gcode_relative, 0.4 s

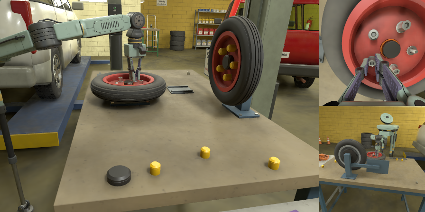R 850 136 96, 0 0 -100, -77 -64 0, 16. Base. Camera 1093 -910 357, -11 93 -35, 99 13 3

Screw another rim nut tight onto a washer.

G91 G1 X-0.1 Y-0.2 Z-0.1 A0.0 B-0.1 C-11.1 S0.4
